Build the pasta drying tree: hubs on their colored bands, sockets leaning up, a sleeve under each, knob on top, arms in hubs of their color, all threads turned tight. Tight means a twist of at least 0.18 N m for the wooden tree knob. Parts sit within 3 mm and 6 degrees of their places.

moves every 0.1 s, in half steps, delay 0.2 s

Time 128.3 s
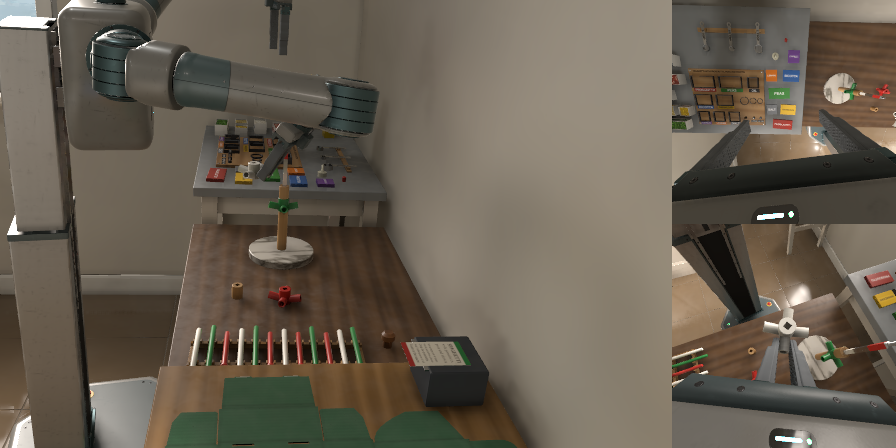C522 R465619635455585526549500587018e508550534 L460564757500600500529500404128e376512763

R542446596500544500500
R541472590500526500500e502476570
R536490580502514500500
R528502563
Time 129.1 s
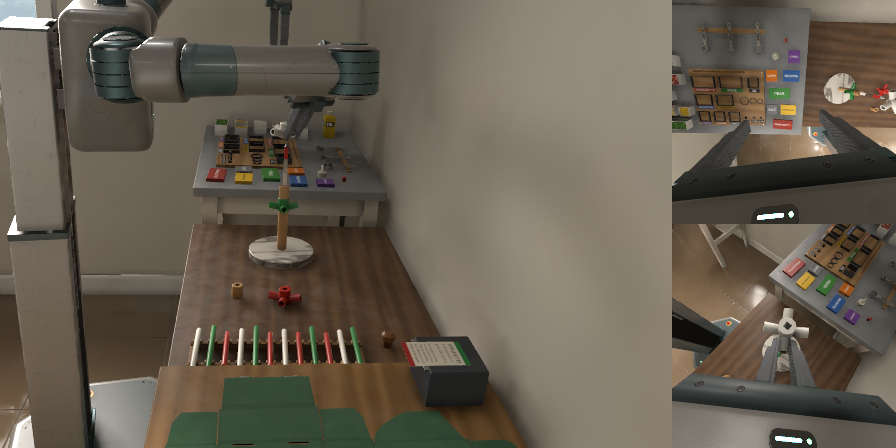C522 R478606664467585542579501561018e509543552 L460564757500600500529500404128e376512763

R498498496
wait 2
R498506498
R498512498
R498520496
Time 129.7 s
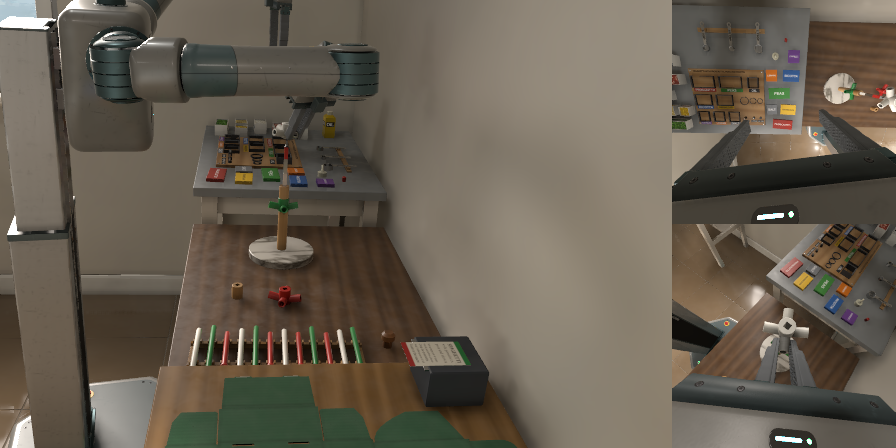C522 R478607665468585542580500561018e509543552 L460564757500600500529500404128e376512763

R498524496
R498526496
R498526496
R500528498e500516504
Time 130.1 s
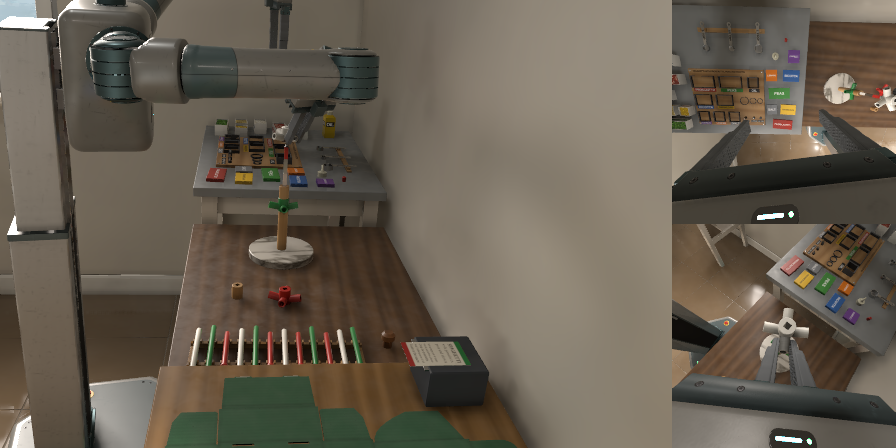C522 R478611665468585542579500561018e509546552 L460564757500600500529500404128e376512763

R498534498e501518508
R498552496e499530510
R498570496e499542508
R498586496
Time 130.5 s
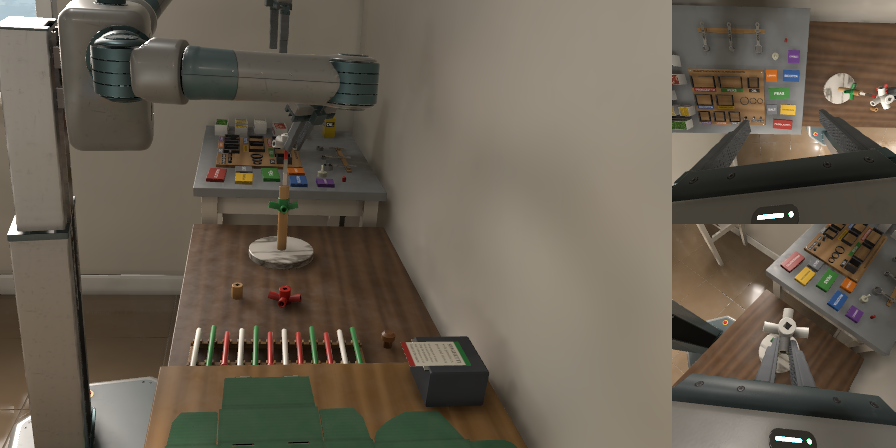C522 R478617665468585542579500561018e509549552 L460563757500600500529500404128e376512763

R498592496
R498586496
R498572496
R498550496
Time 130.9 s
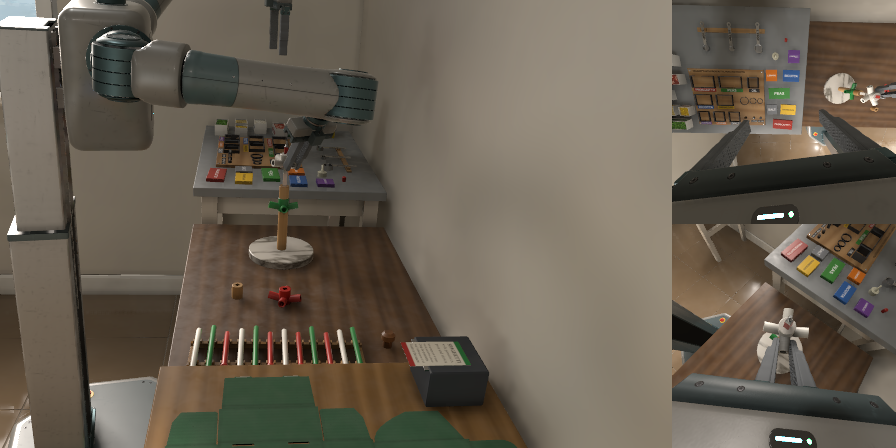C522 R478633665468585542580500560018e509560553 L460564757500600500529500404128e376512763

R498530496498498500520
R498514496
hold
hold
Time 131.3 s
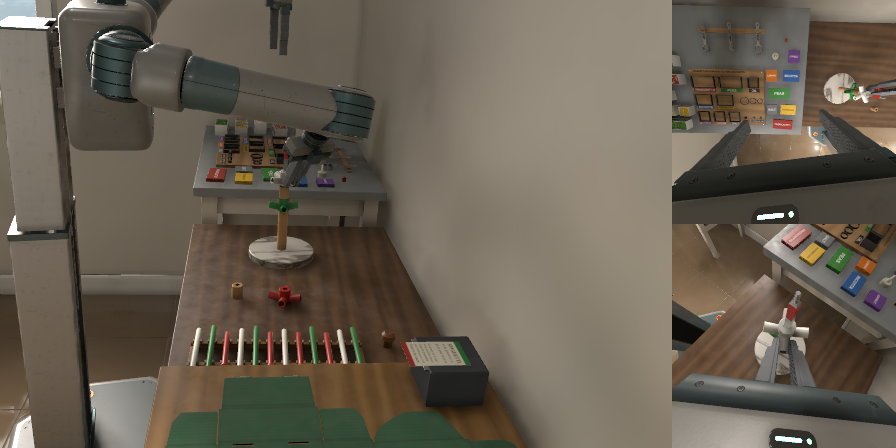C522 R478642665467585542579501561038e508565554 L460564757500600500529500404128e376512763

hold
hold
R507480489e503482492
R511464478e504474483
R513450458
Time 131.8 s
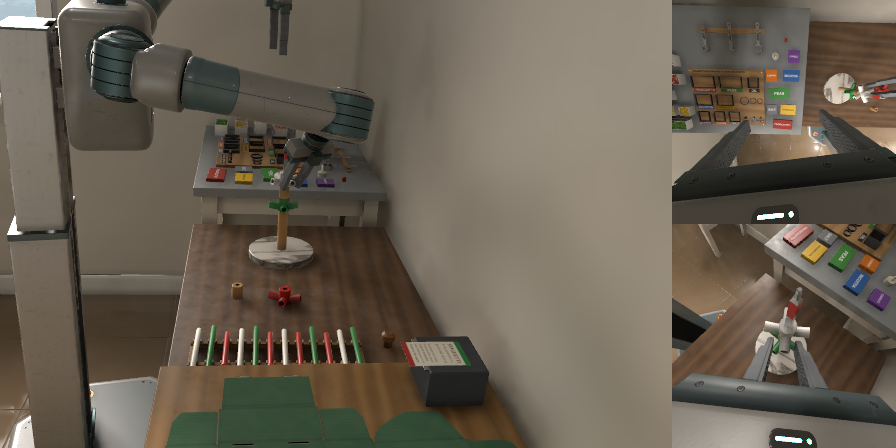C522 R478641664467585541579501561038e508564554 L460564757500600500529500404128e376512763

R505450439500498500500
R490466419502492500500
R476492404502482500500
R465526397502470502500e492524431
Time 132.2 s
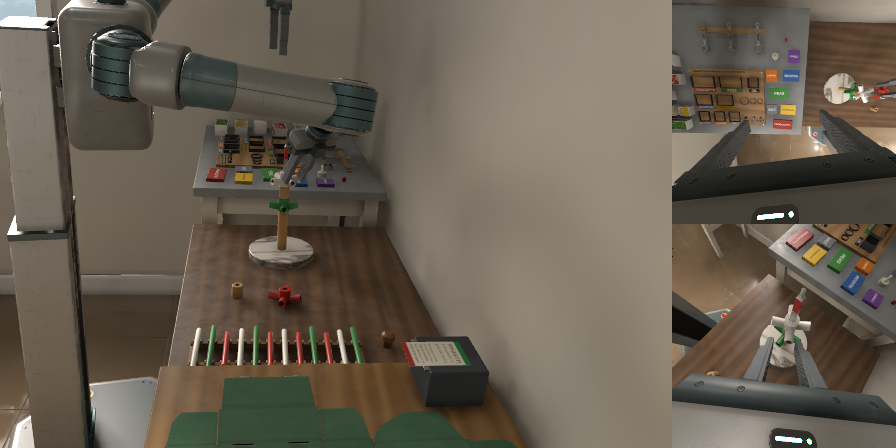C522 R480633655467585541578500562038e509559544 L460564757500600500529500404128e376512763

R461554396500462504522e488540437
R459580390500456504500e485552441
R458594384502452504500
R455600380502448504500
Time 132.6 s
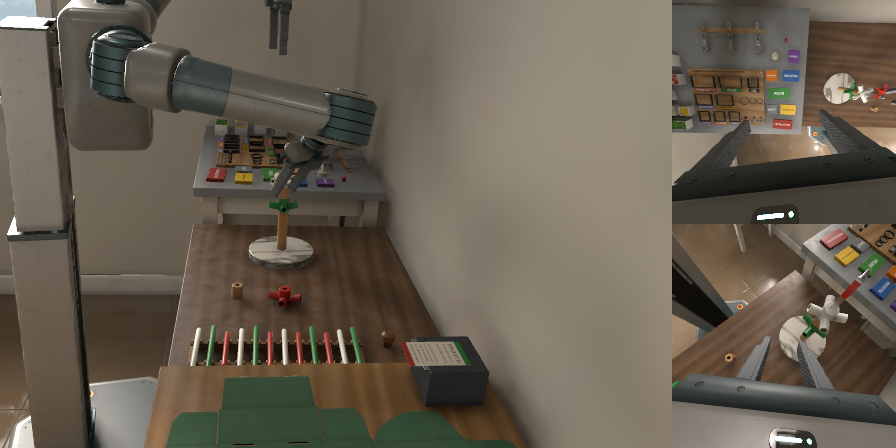C522 R473642636458584534563500578060e507564530 L460564757500600500529500404128e376512763

R455602379500448504500
R458600384500450502500e478556466
R461600394500454502500e481548476
R464600418500464502500e483548490
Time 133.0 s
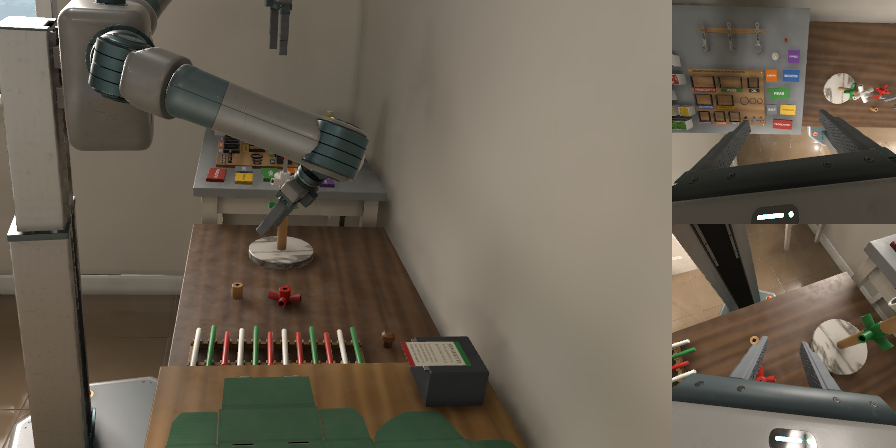C522 R465660615447582520535500594060e502576521 L460563757500600500529500404128e376512763

R467598444500474502500e484552502
R474580471e487546510
R482560488
R492532497
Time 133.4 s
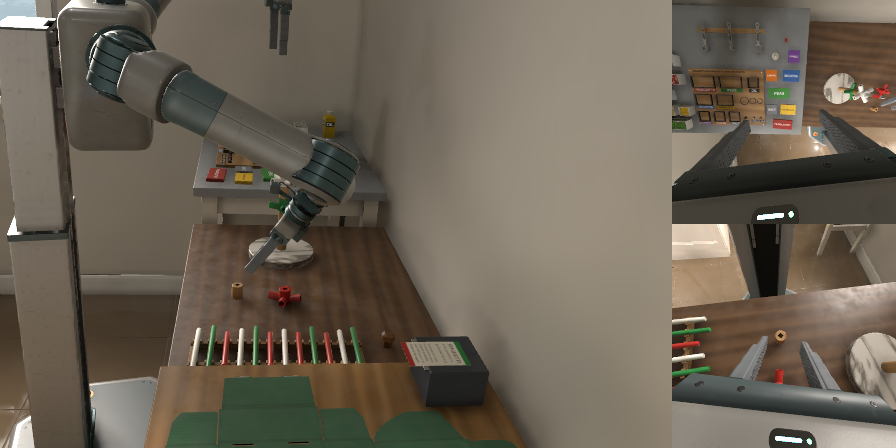C522 R459678603443581510517500599060e499585520 L460564757500600500529500404128e376512763

R496514498500500498500
hold
R500498498
hold
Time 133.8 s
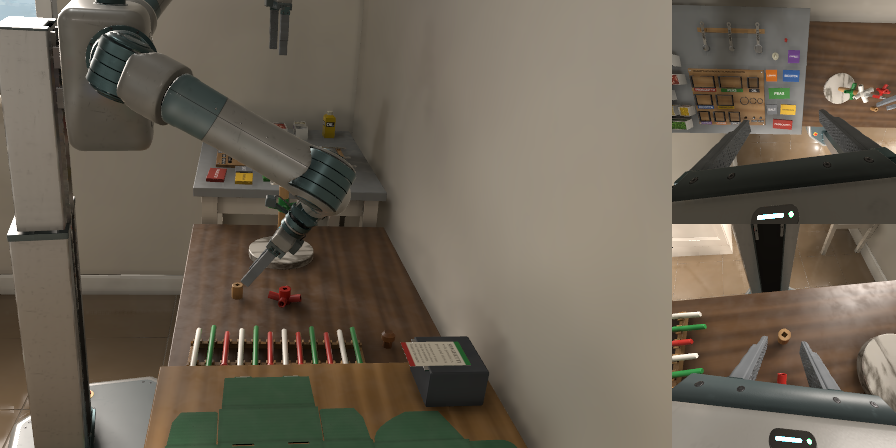C522 R458683603443582509517500599060e499588521 L460564757500600500529500404128e376512763

hold
hold
R492508499500500500486
R482522500
R470538502
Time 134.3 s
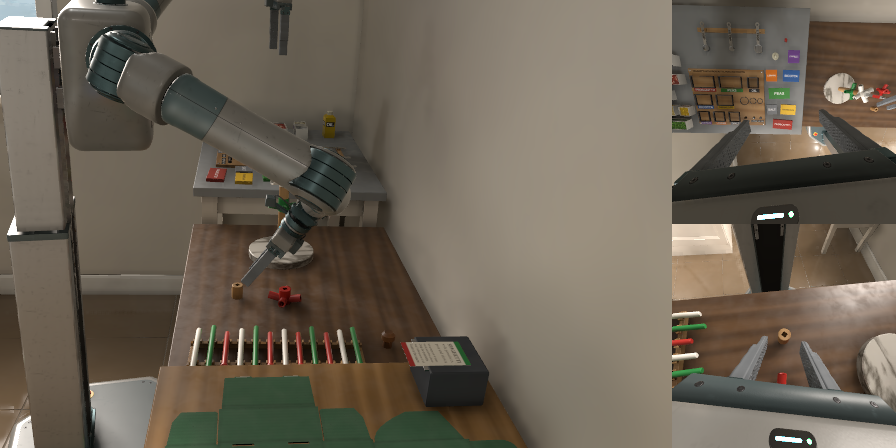C522 R458683603443582509517500599046e499588521 L460564757500600500529500404128e376512763

R464546502
R464546502
R468542502
R478530503
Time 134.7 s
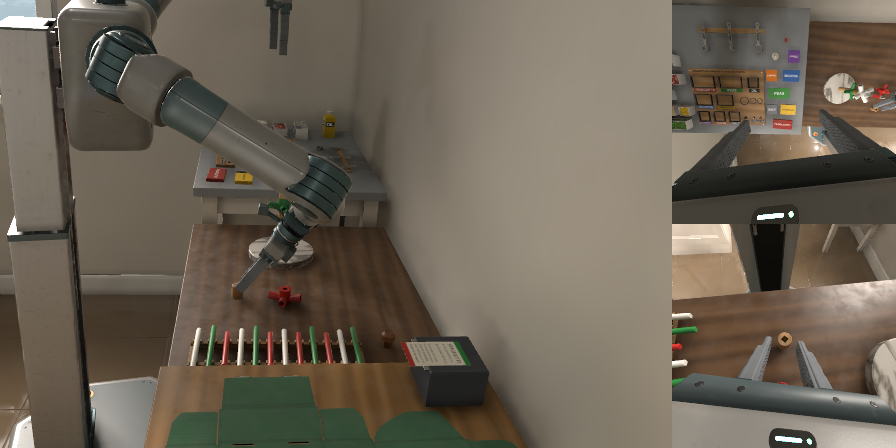C522 R453691603443582509517500599046e497594523 L460564757500600500529500404128e376512763

R484520502
R492510501
R496504498502500500460
R498500498502500500460
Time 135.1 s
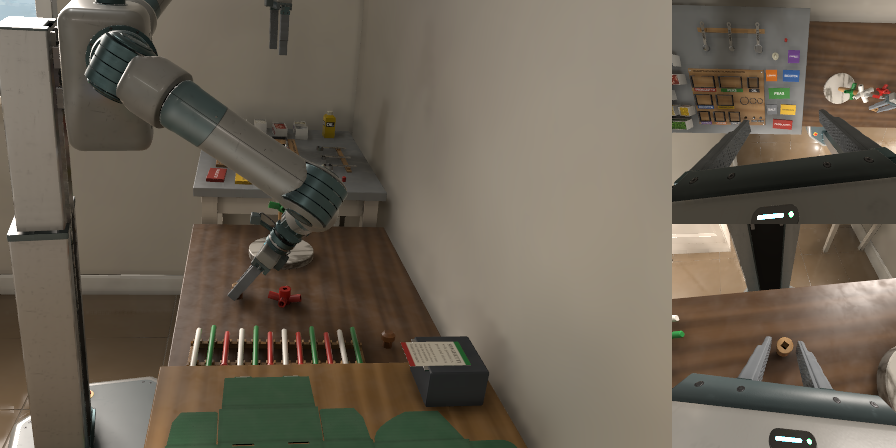C522 R449695604443582509517500599046e495597525 L460564757500600500529500404128e376512763

R498498496500500500460
R498498498500500500490
R500498498500500500490e505494505
R500498498500500500490
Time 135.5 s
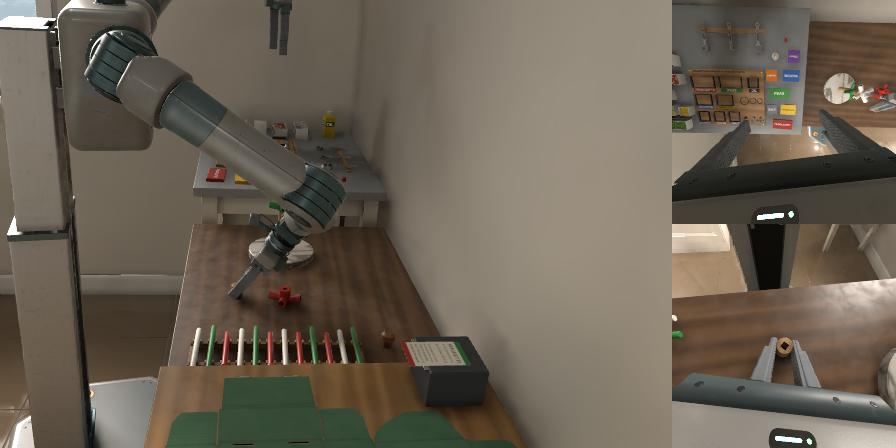C522 R449695604443582510517500599027e495597524 L460564757500600500529500404128e376512763

R500496498
R498480498
R500458498
R502430504
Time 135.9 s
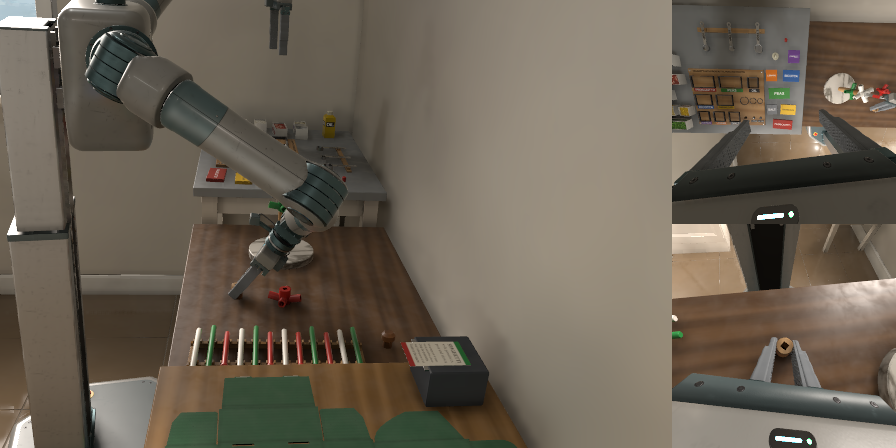C522 R449694604443582509517500599026e496596525 L460564757500600500529500404128e376512763

R504408514500502500500
R510388533500508500500e525440505
R516376552500516500500e528434513
R522370568500524502500e526434517
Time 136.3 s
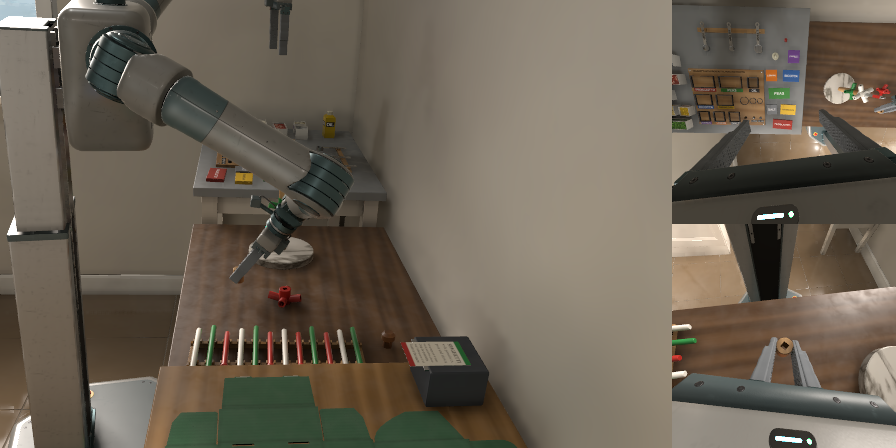C522 R450679607444582511519500598026e499588523 L460564757500600500529500404128e376512763

R523368576500532502500e524436517
R526368579500536502500e522434517
R526368581502538500500e521432522
R526366583502538500500e519430526
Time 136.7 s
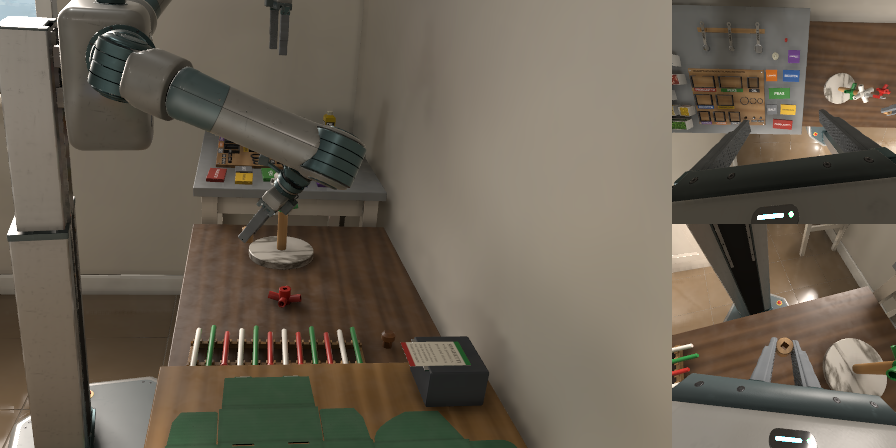C522 R455655620447582520536500593026e504575526 L460564757500600500529500404128e376512763

R526366581502536500500e518428530
R528368581500536502500e516426534
R528368581500538502500e514422535
R528374581502538502500e511418539
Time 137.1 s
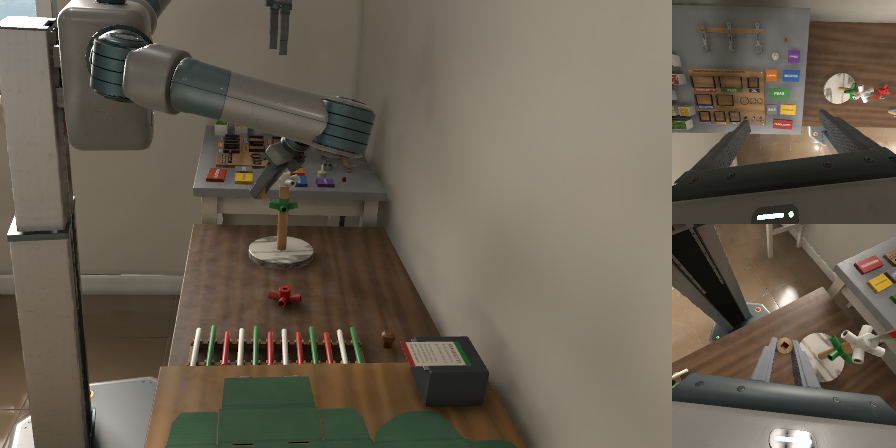C522 R461631636453582533557500582026e507561532 L460564757500600500529500404128e376512763

R528382581502536500500e507420543
R531404587502528500500
R531430593500522500500
R531464593500514500500
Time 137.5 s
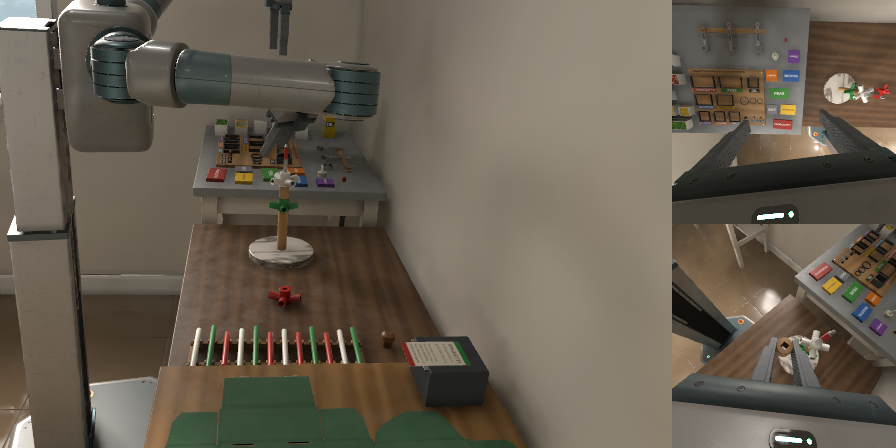C522 R466609652462582542574500567026e509546540 L460563757500600500529500404128e376512763

R529486587502508500500
R524500568
R516504548
R509502525
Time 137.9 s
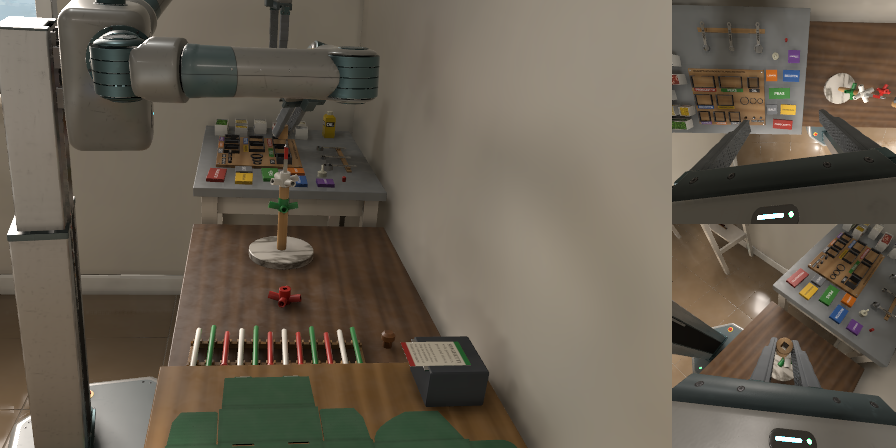C522 R472605668464582544578501563026e509545554 L460564757500600500529500404128e376512763

hold
hold
hold
hold
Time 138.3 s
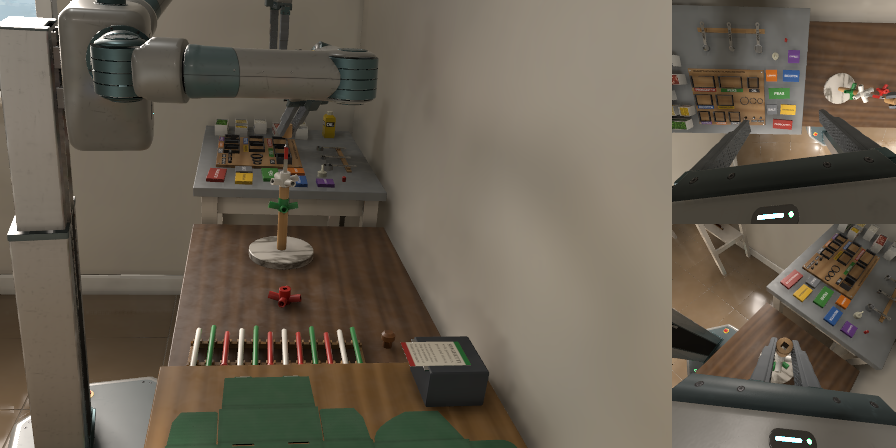C522 R473606672464582545578500562026e509546557 L460563757500600500529500404128e376512763

R498506498e500500502
R498514498
R498520496
R500524496
R500524496
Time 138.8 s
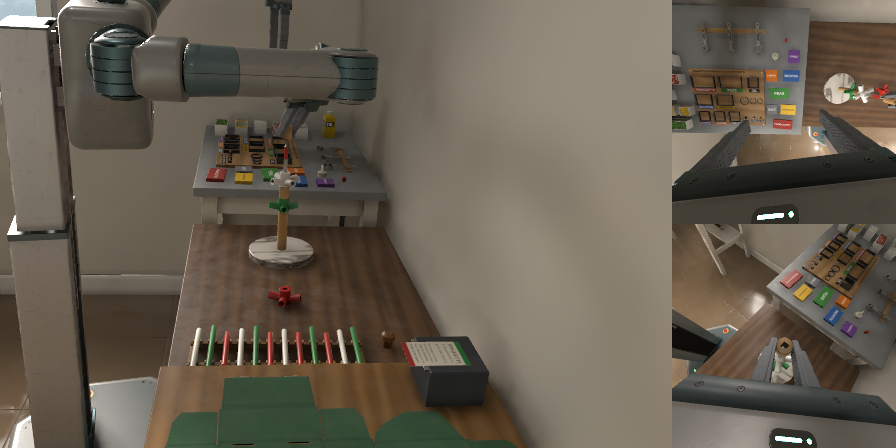C522 R473608672464582545578500562026e509547557 L460563757500600500529500404128e376511763

R500526498
R498528498500502500500
R498532498
R498546496
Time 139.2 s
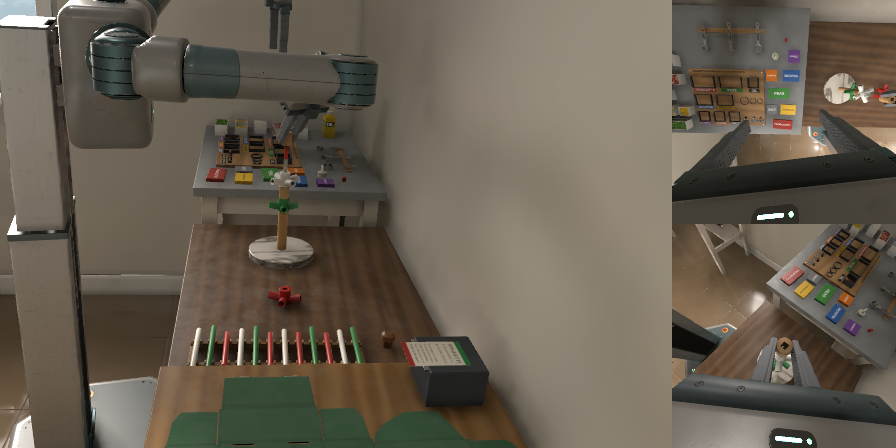C522 R473613672464582545578500562026e509550557 L460564757500600500529500404128e376511763

R498564496e498536504
R498572496
R498568498
R498548498
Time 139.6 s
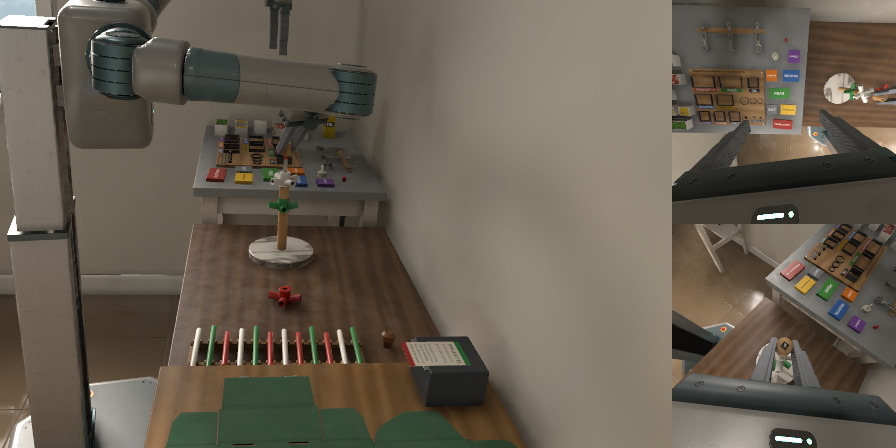C522 R473622672464582545579500562026e509556558 L460564757500600500529500404128e376512763

R498530498500500500519
R500514496
hold
hold
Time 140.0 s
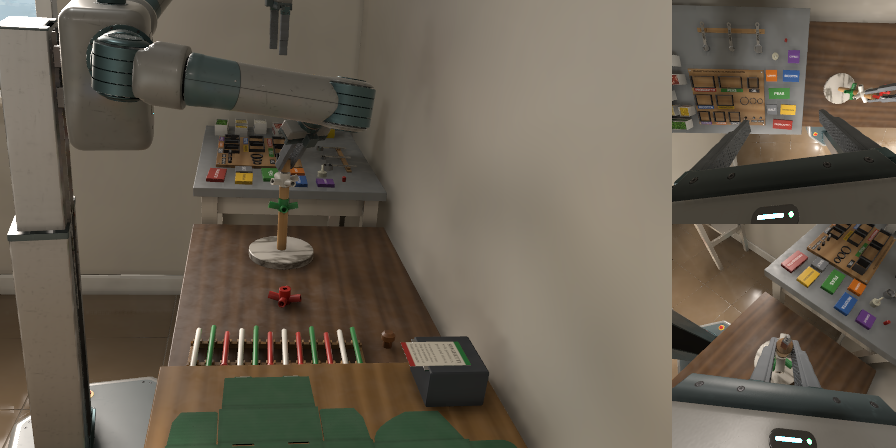C522 R473631672464582545579500562044e508561558 L460564757500600500529500404128e376512763

hold
hold
R505482489
R512470480
R520462463
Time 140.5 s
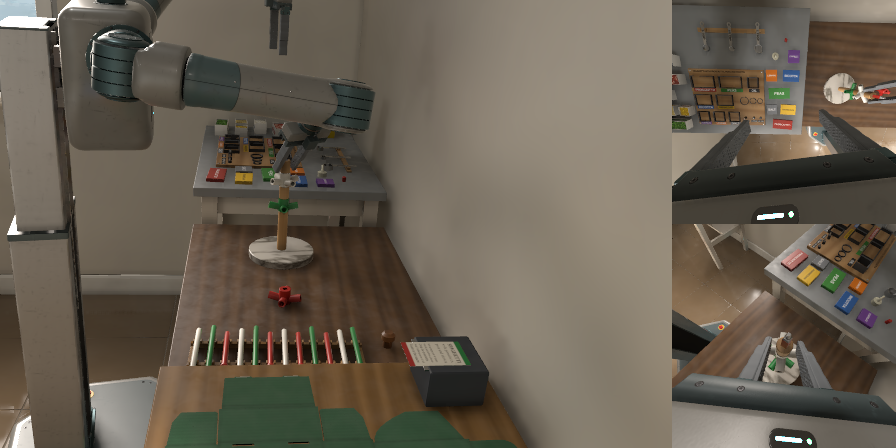C522 R474631671464582545579500562045e508561557 L460564757500600500529500404128e376512763

R526468447500498498500
R526492432500494498500e502496447
R525524422498488498500e499508446
R525554406493476495500
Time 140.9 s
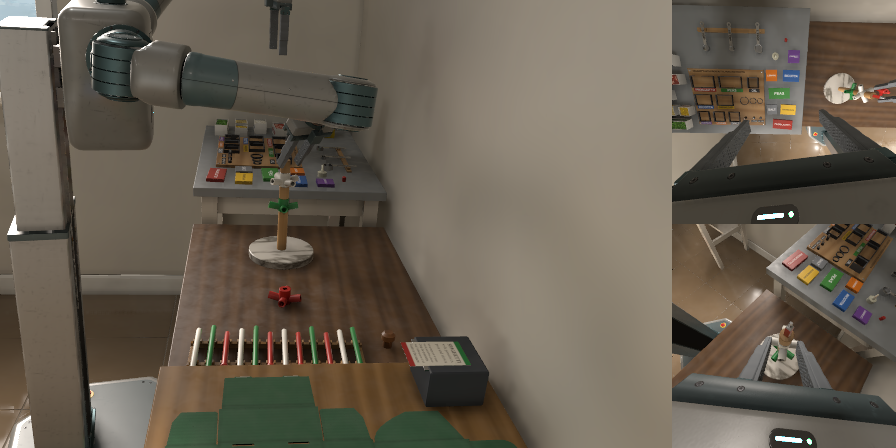C522 R478626663464582545578500563045e509558549 L460564757500600500529500404128e376512763

R527572392491466491515
R530580380491458489500
R531584373491454489500e492530451
R533586369490452487500e491526455
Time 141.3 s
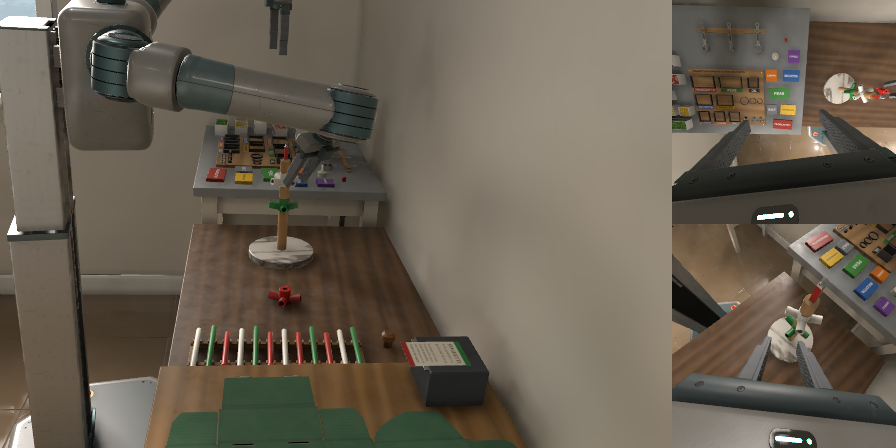C522 R483638645461586534565499576060e508563538 L460564757500600500529500404128e376512763

R533586371490452485500e491522459
R535586371492452485500e489524457
R535586375494452485500e489522459
R532582383494456487500e487524461
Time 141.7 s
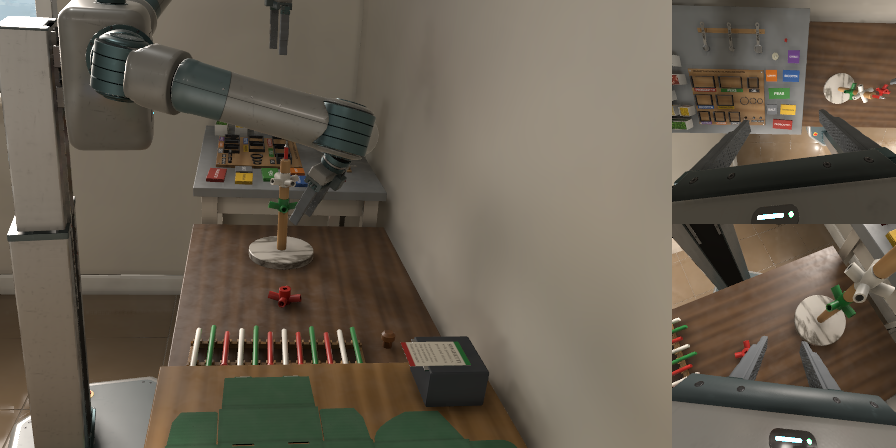C522 R489654621460590517539500592060e506567529 L460564757500600500529500404128e376512763

R526582400496462486500e488524469
R515586424497472490500e487534479
R506586451499482492500e489540495
R499574474e493536505
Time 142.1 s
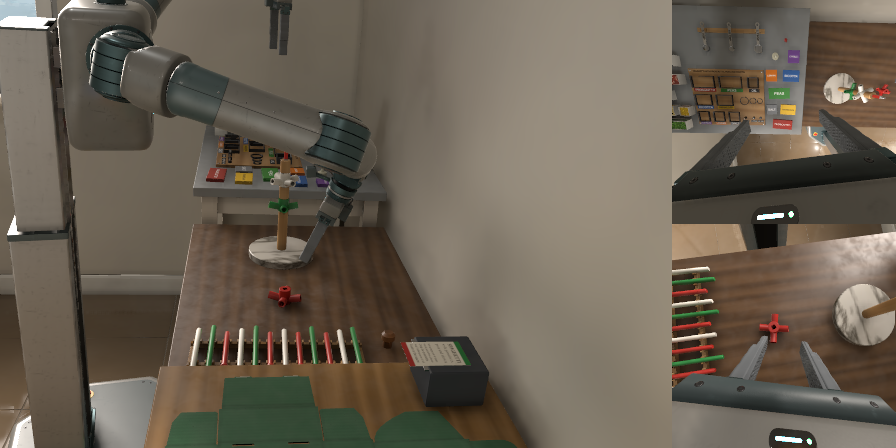C522 R495670602465593506515500599060e504572522 L460563757500600500529500404128e376512763

R497554490e495530511
R496528497
hold
R498500498
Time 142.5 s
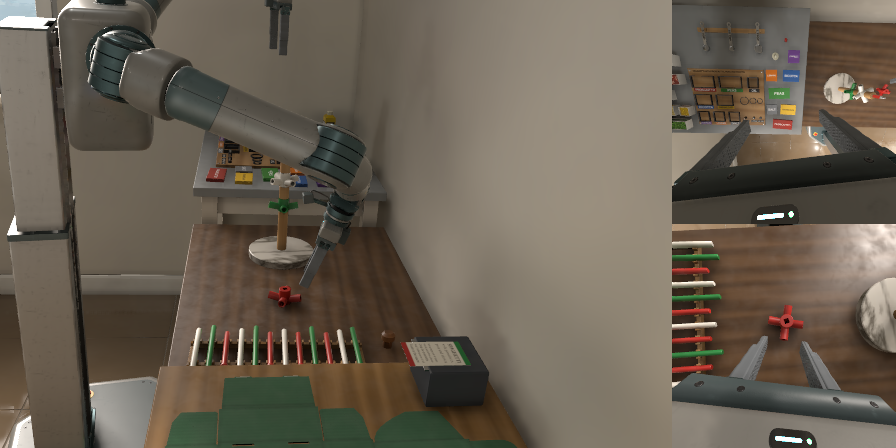C522 R494681599466594504511500599060e502578523 L460564757500600500529500404128e376512763

hold
hold
R494512499500500500478
R488526499
R482542500
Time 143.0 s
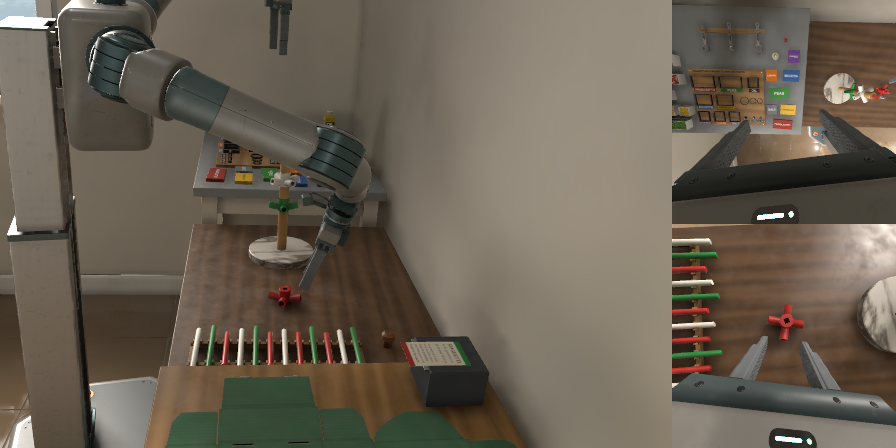C522 R494681599466594504511500599060e502578523 L460564757500600500529500404128e376512763

R480552500
R478554499
R480550498
R484536500500500500500
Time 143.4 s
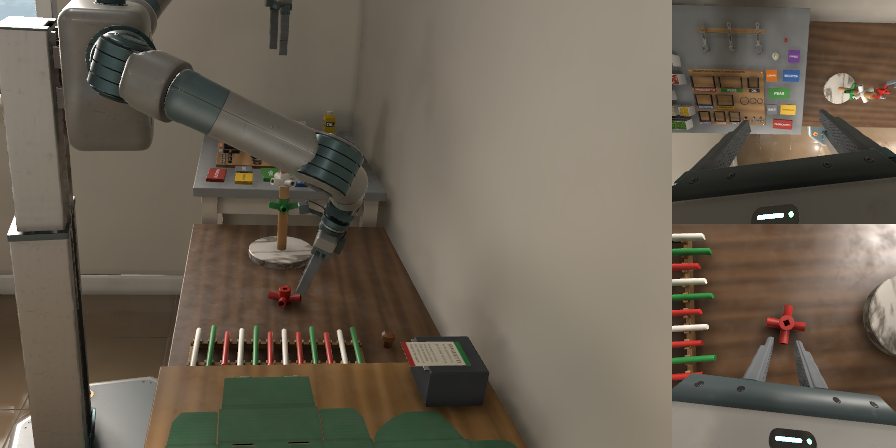C522 R491689600466594504511500599038e501584525 L460564757500600500529500404128e376512763

R490524499
R494512499
R498504498500500500462
hold
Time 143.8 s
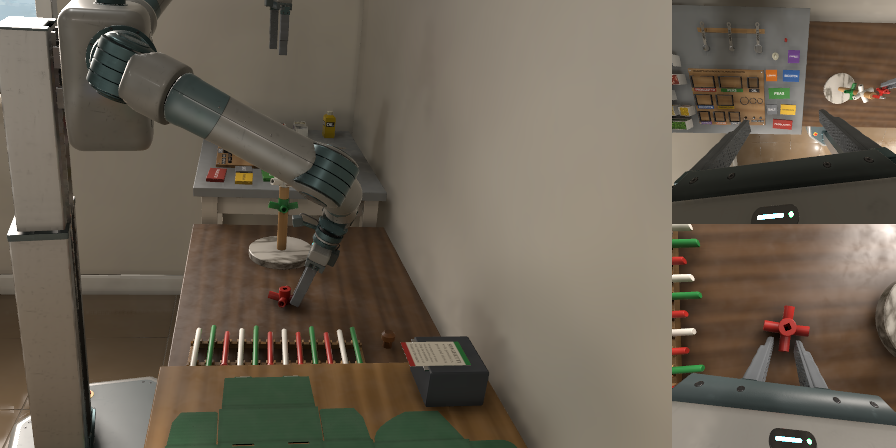C522 R489696600466594504511500599038e500588526 L460564757500600500529500404128e376512763

hold
hold
hold
hold
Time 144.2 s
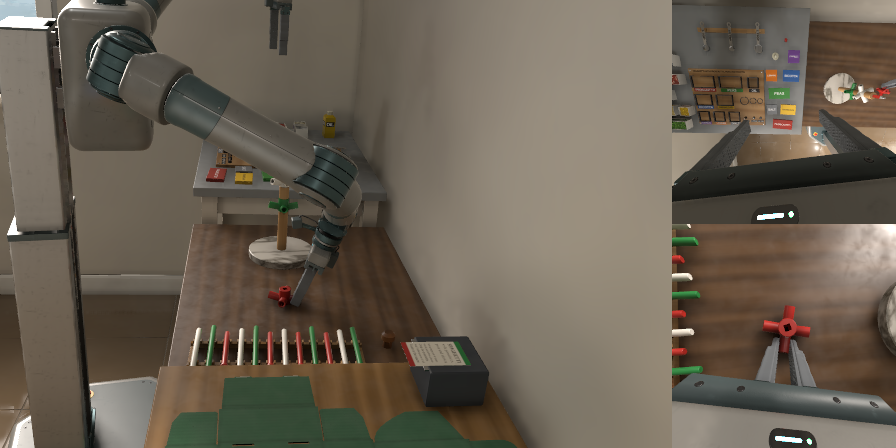C522 R489696600466594504511500599018e500588526 L460564757500600500529500404128e376512763

R498496498
R498480498e506484499
R498458498
R498430504
R497406512
R496388533500504500500e519440506
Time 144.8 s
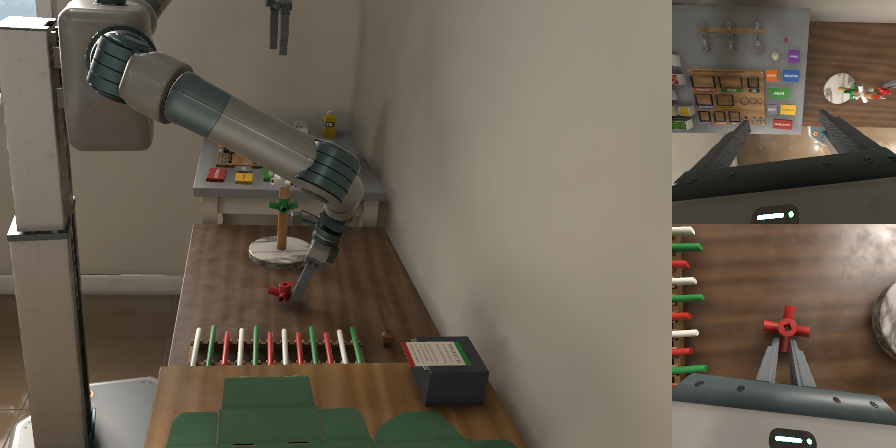C522 R489690600466594504511500599018e501583525 L460564757500600500529500404128e376512763

R492376551500506500500e523434523
R490370568500510502500e522436536
R489368576500512502500e521436544
R487366578500514502500e520434546
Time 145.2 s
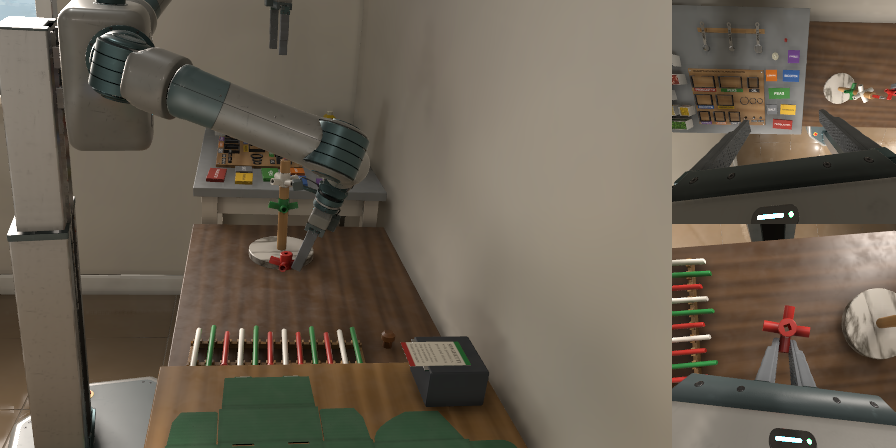C522 R488668609467594505515500599018e505572527 L460564757500600500529500404128e376512763

R487366578500514500500e518432550
R487366578500514500500e514434553
R489366578500514502500e511432559
R490366580500514502500e509428561
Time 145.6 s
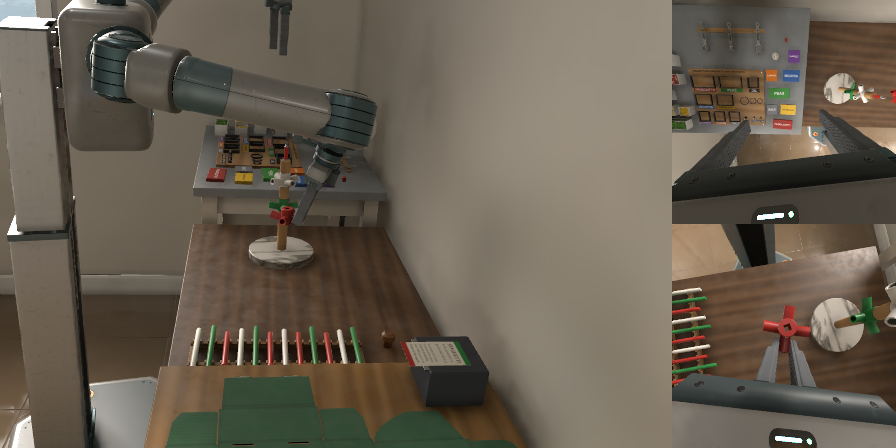C522 R486644624467594508524500597018e508559536 L460564757500600500529500404128e376512763

R489368578500514502500e504428566
R488374580500514500500e500430566
R488382580502514500500e496434571
R486404588502512500500
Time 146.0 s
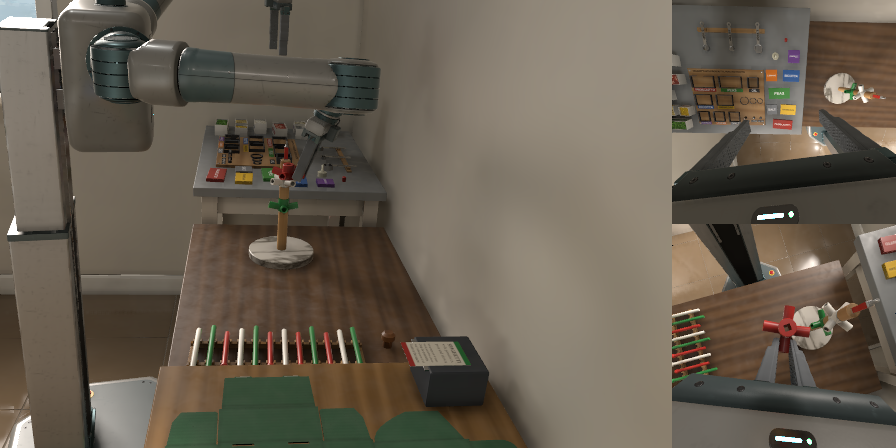C522 R485620639468594510532501595018e509545547 L460564757500600500529500404128e376513763

R487432592502508500500
R487464594
R489486590500502500500
R489500572e487504574
